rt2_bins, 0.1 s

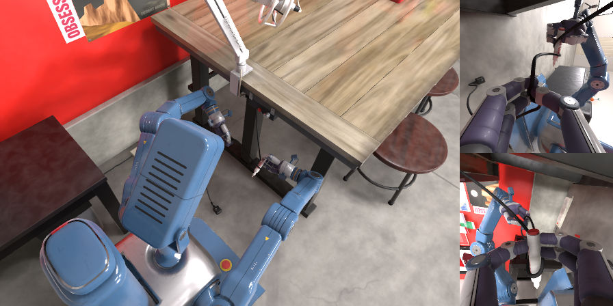R 627 96 410, -18 97 -13, 25 -8 -97, 11, tips 0 -17 130, 12 11 130, -12 11 130. L 570 249 430, -15 -84 -53, -13 -51 85, 0, tips 0 -6 140, 12 -5 142, -12 3 143. Camera -26 -311 1491, 43 40 -81, 71 -70 3

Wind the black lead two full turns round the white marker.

0 125 128 130 131 136 131 255 128 128 128 128 128 128 128 128 128 131 126 118 125 119 129 255 128 128 128 128 128 128 128 128 128
